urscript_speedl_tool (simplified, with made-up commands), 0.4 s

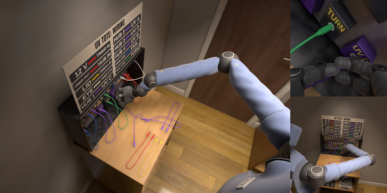R -116 1064 792, -58 75 31, -19 -50 85, 0, tips 0 -10 160, 15 2 159, -15 4 160. Base. Camera 1132, 5 79 61, 100 -7 0

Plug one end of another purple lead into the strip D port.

speedl(in_tool([0.002, 0.003, -0.017, -0.10, 0.10, 0.12]), a=5)
rq_move(254)
set_thumb([0.000, 0.000, 0.000])
set_index([0.000, 0.000, 0.000])
set_middle([0.000, 0.000, 0.000])
set_base([0.000, 0.000, 0.000])
